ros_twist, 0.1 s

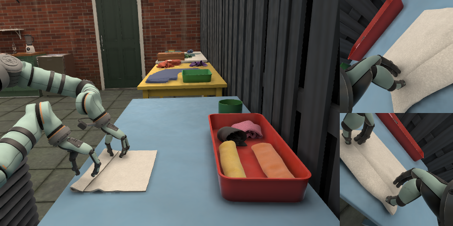R 474 -79 42, 0 0 -100, 100 -1 0, 36, tips 13 15 104, 18 64 105, 4 63 105. L 522 94 16, -9 0 -100, -100 0 9, 20, tips 13 -23 105, 18 -55 105, 3 -55 105. Base. Camera 764 -780 425, -5 96 -29, 100 4 -4

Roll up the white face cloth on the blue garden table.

right_twist: {linear: {x: 0.000, y: 0.000, z: 0.000}, angular: {x: 0.00, y: 0.00, z: 0.00}}
right_gripper: {position: 0.036}
right_thumb: {thumb_x: 0.000, thumb_y: 0.000, thumb_z: 0.000}
right_index: {index_x: 0.000, index_y: 0.000, index_z: 0.000}
right_middle: {middle_x: 0.000, middle_y: 0.000, middle_z: 0.000}
left_twist: {linear: {x: 0.000, y: 0.000, z: 0.000}, angular: {x: 0.06, y: -0.06, z: 0.00}}
left_gripper: {position: 0.023}
left_thumb: {thumb_x: 0.000, thumb_y: 0.018, thumb_z: 0.006}
left_index: {index_x: 0.000, index_y: -0.019, index_z: 0.000}
left_middle: {middle_x: -0.008, middle_y: -0.027, middle_z: 0.004}
cmd_vel: {linear: {x: 0.000, y: 0.000}, angular: {z: 0.00}}
